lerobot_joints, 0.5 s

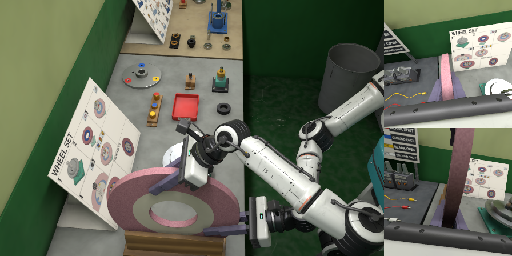R joints 51 -11 -78 70 -23 -81 -97, 620 105 132, 94 -6 -32, -7 -100 0, 21. L joints 99 13 -86 55 67 -68 -138, 755 96 309, 67 -4 -74, -7 -100 0, 21. Torso joints 375. Base. Camera 662 674 1102, 1 -70 -71, -100 -2 1
{"right_j1.pos": 51.0, "right_j2.pos": -10.6, "right_j3.pos": -77.6, "right_j4.pos": 70.4, "right_j5.pos": -23.0, "right_j6.pos": -80.9, "right_j7.pos": -96.6, "right_grip.pos": 16, "left_j1.pos": 98.8, "left_j2.pos": 13.3, "left_j3.pos": -85.7, "left_j4.pos": 55.2, "left_j5.pos": 66.6, "left_j6.pos": -67.5, "left_j7.pos": -138.1, "left_grip.pos": 16, "t1.pos": 374.9, "forward.pos": 0.0, "left.pos": 0.0, "turn_left.pos": 0.0}

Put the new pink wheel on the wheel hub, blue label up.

{"right_j1.pos": 52.7, "right_j2.pos": -10.4, "right_j3.pos": -76.1, "right_j4.pos": 74.5, "right_j5.pos": -21.7, "right_j6.pos": -84.2, "right_j7.pos": -99.6, "right_grip.pos": 0, "left_j1.pos": 101.4, "left_j2.pos": 12.9, "left_j3.pos": -84.3, "left_j4.pos": 54.7, "left_j5.pos": 67.6, "left_j6.pos": -70.3, "left_j7.pos": -139.1, "left_grip.pos": 0, "t1.pos": 375.4, "forward.pos": 0.0, "left.pos": 0.1, "turn_left.pos": 0.0}
